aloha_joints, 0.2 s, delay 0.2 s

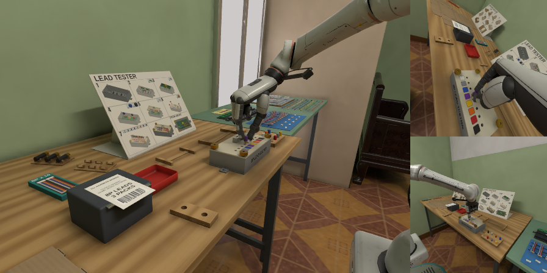R joints 40 8 103 19 85 -125, 521 -189 90, 4 5 -100, 70 71 6, 0, tips 21 52 177, 23 80 178, 9 64 89, -14 60 80, -31 59 72. Torso joints 319. Base. Camera 255 513 317, 49 -82 -31, -85 -52 2
[0.697, 0.143, 1.798, 0.324, 1.485, -2.190, 0.00, 0.021, 0.052, 0.177, 0.023, 0.080, 0.178, 0.009, 0.064, 0.089, -0.014, 0.060, 0.080, -0.031, 0.059, 0.072, 0.319, 0.000, 0.000, 0.000]

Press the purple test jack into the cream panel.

[0.692, 0.150, 1.803, 0.333, 1.468, -2.191, 0.00, 0.025, 0.074, 0.169, 0.026, 0.061, 0.171, 0.009, 0.063, 0.089, -0.015, 0.061, 0.079, -0.030, 0.059, 0.073, 0.320, 0.000, 0.000, 0.000]
